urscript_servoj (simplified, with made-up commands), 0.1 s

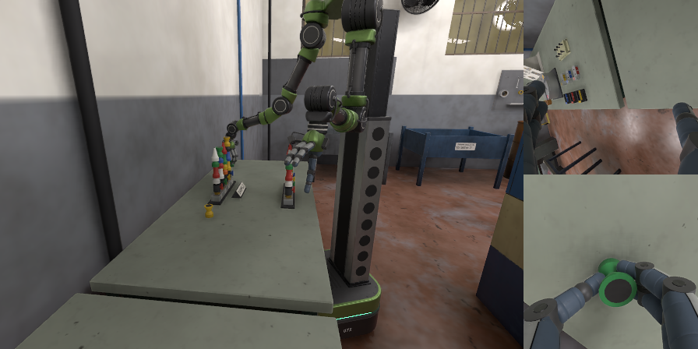R joints 33 19 54 -12 -43 -158, 500 -510 31, -10 11 -99, -66 74 14, 11, tips 0 -13 144, 12 15 147, -12 16 146. L joints 43 -6 117 0 -105 0, 405 523 242, 52 49 -70, -51 -47 -72, 126, tips 0 75 145, 12 -74 147, -12 -74 147. Torso joints 800. Base. Camera 661 1187 462, -20 -93 -29, -98 21 0
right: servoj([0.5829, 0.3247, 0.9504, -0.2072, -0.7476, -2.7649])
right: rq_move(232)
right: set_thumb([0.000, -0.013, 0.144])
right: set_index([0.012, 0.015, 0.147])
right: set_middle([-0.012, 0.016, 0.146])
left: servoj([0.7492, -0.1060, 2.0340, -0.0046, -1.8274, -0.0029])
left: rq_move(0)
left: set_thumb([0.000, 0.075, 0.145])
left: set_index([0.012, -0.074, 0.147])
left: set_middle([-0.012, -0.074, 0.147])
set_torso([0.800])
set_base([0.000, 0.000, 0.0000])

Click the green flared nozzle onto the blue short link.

right: servoj([0.5831, 0.3251, 0.9483, -0.2068, -0.7461, -2.7648])
right: rq_move(254)
right: set_thumb([0.000, 0.005, 0.136])
right: set_index([0.012, -0.002, 0.140])
right: set_middle([-0.012, 0.002, 0.141])
set_base([0.000, 0.000, -0.0001])
